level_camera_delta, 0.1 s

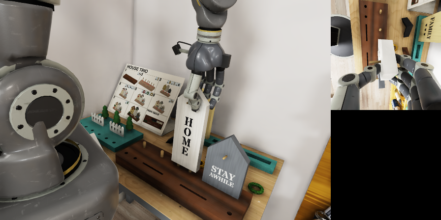R 118 199 575, 4 99 16, 61 -15 78, 18, tips 0 -22 176, 30 19 178, 0 19 178, -30 19 178. Base. Camera 492, 3 38 93, 100 -8 0

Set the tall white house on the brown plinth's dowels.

R500505500500500500485t500526488i500486495m500484494r500487495 B500500500
